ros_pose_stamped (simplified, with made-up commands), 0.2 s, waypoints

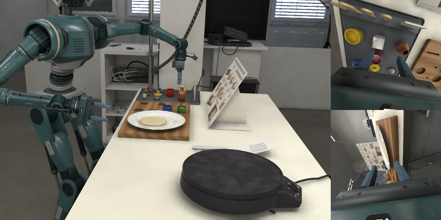R 362 -197 921, 83 51 -24, -20 -12 -97, 50. L 464 410 957, 0 0 -100, 34 -94 0, 63. Base. Camera 1208 -1494 1432, -38 87 -30, 91 41 3
right_pose: {position: {x: 0.3618, y: -0.1969, z: 0.9210}, orientation: {x: -0.686, y: 0.384, z: -0.299, w: 0.541}}
right_gripper: {position: 0.0499}
left_pose: {position: {x: 0.4642, y: 0.4099, z: 0.9571}, orientation: {x: -0.985, y: -0.170, z: 0.000, w: 0.000}}
left_gripper: {position: 0.0634}
base: {forward: 0.0000, left: 0.0000, turn_left: 0.000}

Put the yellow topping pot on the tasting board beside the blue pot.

right_pose: {position: {x: 0.3619, y: -0.1969, z: 0.9207}, orientation: {x: -0.686, y: 0.384, z: -0.300, w: 0.541}}
left_pose: {position: {x: 0.4553, y: 0.4587, z: 0.9571}, orientation: {x: -0.985, y: -0.171, z: 0.001, w: 0.002}}
base: {forward: 0.0000, left: -0.0001, turn_left: 0.000}
